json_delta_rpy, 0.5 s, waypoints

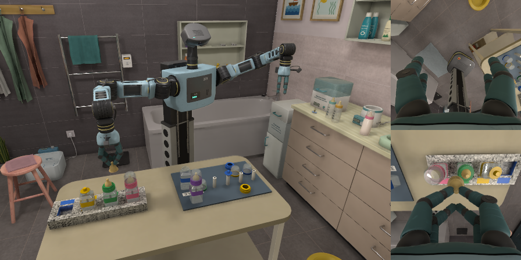R 284 -634 227, 0 1 -100, -44 -90 -1, 6, tips 19 -10 131, 19 12 132, -19 6 130, -19 -6 130. L 427 364 369, 0 0 -100, 52 -86 0, 112, tips 19 66 131, 19 -66 131, -19 -66 131, -19 66 131. Base. Camera 1149 -941 757, -68 60 -42, 66 75 0

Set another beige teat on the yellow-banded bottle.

{"right": {"position": {"x": -41.0, "y": -111.5, "z": -39.1}, "rotation": {"roll": -0.9, "pitch": 0.1, "yaw": -1.2}, "grip": 0.00, "thumb": {"thumb_x": 0.0, "thumb_y": 7.3, "thumb_z": -2.7}, "index": {"index_x": 0.0, "index_y": -10.8, "index_z": -4.3}, "middle": {"middle_x": 0.0, "middle_y": -7.7, "middle_z": -3.7}, "ring": {"ring_x": 0.0, "ring_y": 7.1, "ring_z": -3.7}}, "left": {"position": {"x": 0.4, "y": -0.7, "z": 0.4}}, "base": {"forward": 0.0, "left": 0.1, "turn_left": 0.0}}
